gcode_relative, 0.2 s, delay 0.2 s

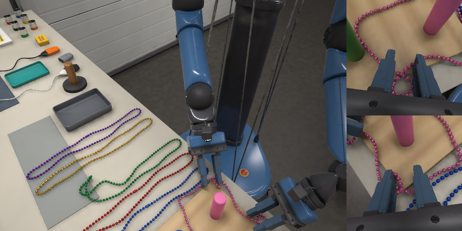R 523 41 38, 62 41 -67, 56 -83 0, 28. L 585 173 38, 42 -61 -67, -82 -57 0, 29. Camera 892 86 662, -63 -27 -73, -39 92 0

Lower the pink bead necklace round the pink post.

T1 G91 G1 X-0.9 Y-1.7 Z30.1 A0.0 B0.0 C0.5 S68.5
T2 G91 G1 X1.4 Y1.9 Z30.0 A0.0 B0.0 C-0.5 S68.6
